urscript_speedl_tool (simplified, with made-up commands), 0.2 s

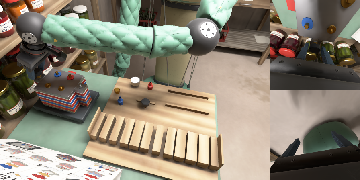R -107 1243 957, 45 87 20, -10 -18 98, 110. L -371 447 498, -40 91 13, -32 0 -95, 43. Base. Camera 1441, 0 74 67, 100 1 0

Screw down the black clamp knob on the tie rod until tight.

right: speedl(in_tool([0.000, 0.000, 0.000, 0.00, 0.00, 0.00]), a=5)
right: rq_move(0)
left: speedl(in_tool([-0.003, -0.003, 0.001, -0.71, 0.01, -1.57]), a=5)
left: rq_move(154)
set_base([0.000, 0.000, 0.00])
